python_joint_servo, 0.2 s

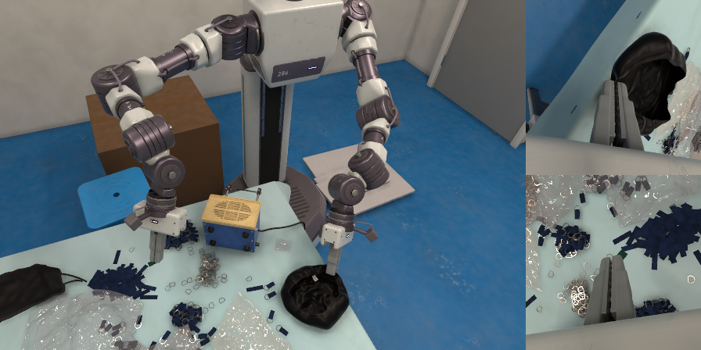R joints 76 72 -74 91 -73 -29 -40, 545 -559 95, 40 -31 -86, -61 -79 0, 1. L joints 61 -8 -58 48 -42 -42 -47, 686 -159 8, 51 -34 -79, 37 -74 56, 2. Torso joints 604. Camera 1033 -506 818, -65 28 -71, 38 93 2
right.servo_j([1.321, 1.257, -1.294, 1.581, -1.271, -0.510, -0.702])
right.gripper.move(0.001)
left.servo_j([1.062, -0.139, -1.018, 0.844, -0.727, -0.741, -0.813])
left.gripper.move(0.002)
torso.move(0.604)

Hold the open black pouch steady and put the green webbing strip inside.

right.servo_j([1.332, 1.208, -1.282, 1.614, -1.260, -0.481, -0.803])
right.gripper.move(0.000)
left.servo_j([1.063, -0.139, -1.018, 0.843, -0.728, -0.741, -0.814])
left.gripper.move(0.000)
